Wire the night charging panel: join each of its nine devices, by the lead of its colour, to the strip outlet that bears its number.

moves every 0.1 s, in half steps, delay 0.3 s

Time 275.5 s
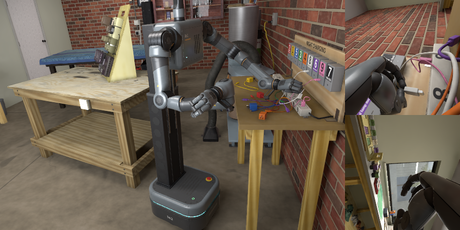C522 R509592469415550482492453412016t517524607i526569609m506544575r487540567e482601549 L675618580586539467502562578000t514463608i524450610m506456570r487459562e602571685

L494504501
L489502501
L489502501
L492504502
L492504502
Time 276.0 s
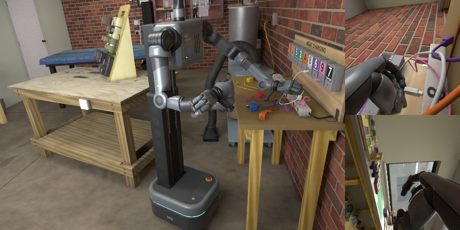C522 R509592469415550482492453412016t517524607i526569609m506544575r487540567e482601549 L675620580586539467502562578000t514462608i524450610m506456570r487459562e602571685

hold
hold
hold
L499508503t504494497i499507495m500500499r500500499
L497510504t504493497
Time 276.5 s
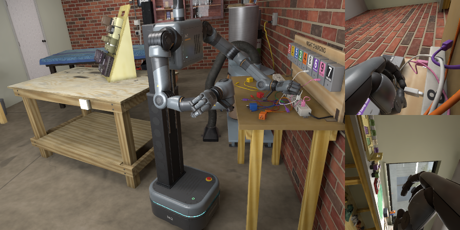C522 R509592469415550482492453412016t517524607i526569609m506544575r487540567e482601549 L673619580586539467502562578000t514462608i524450610m506456570r487459562e601572686

L495512504i499508494
L495512504t504492497i499509494
Lt505492496i499510493m500500499
L499512503
Lt505491495i499511492r500499499
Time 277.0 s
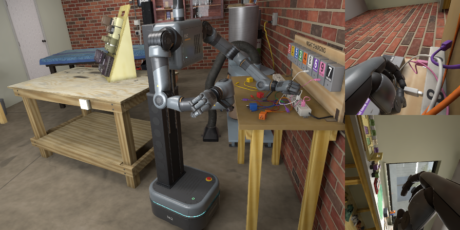C522 R509592469415550482492453412016t517524607i526569609m506544575r487540567e482601549 L672620580586539467502563578000t514462607i524450610m506456569r487459561e601572686

hold
Lt505490495i499512492m500500499r500499498
L499514503i499513491
L500516504t506489494
L501518506t506489494i499514490m500500499
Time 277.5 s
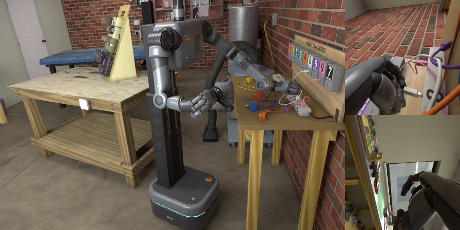C522 R509592469415550482492453412016t517524607i526569609m506544575r487540567e482601549 L672620580586539467502563578000t513461607i524450610m506456568r487458560e601572686

L501520506
Lt506488493i499515489
hold
Lt507487493i499516488m500500499r500500499
hold
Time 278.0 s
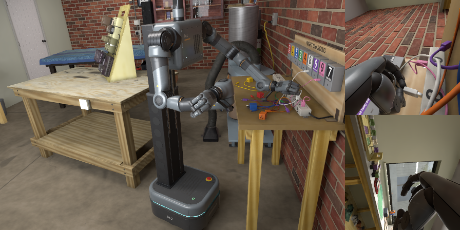C522 R508592469415550482492453412016t517524607i526569609m506544575r487540567e482601549 L672620580586538466502563578000t513460607i524449610m506456566r487458559e601572686

Lt507486492i499517487
hold
L501516506504502498500t507485491i499518486m500499499r500499499
L501512506503502496500
L501506506502504495500t507484490i498519485m500499498
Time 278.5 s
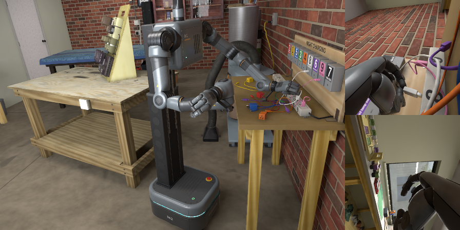C522 R508592469415550482492453412016t517524607i526569609m506544575r487540567e482601549 L672620580586538466502563577000t513460607i524449610m506456566r487458558e601572686

L500500504501506493500
L501492502502508490500
L501486502502508490500
L500474500498506492500t508487493i499515488r500500499
L499468498t508489494i499513489m500500501r500501500
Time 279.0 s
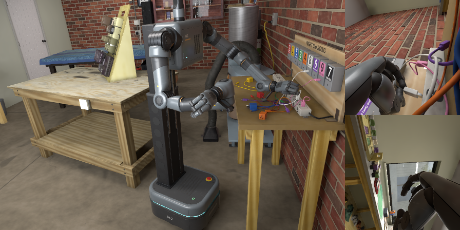C522 R509592469415550482492453412016t517524607i526569609m506544575r487540567e482601549 L672620580586534463508563578000t512459606i524451609m506455564r486457557e601571686

L499464498
L502464499t505496499m500501501
R498500501 L502464499t505495498i500505496
L500466500t505494498
R500500500 L499466503t503509506i501489506m500500502r500500502
